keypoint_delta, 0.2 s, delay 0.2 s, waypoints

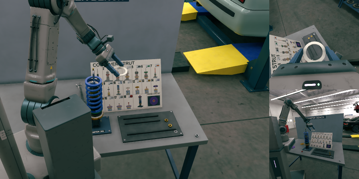R -35 685 1030, 69 71 -13, -19 0 -98, 78. Base. Camera 1053, 4 62 79, 100 -6 0

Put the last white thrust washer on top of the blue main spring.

R422443476497500501503500509 B500500500
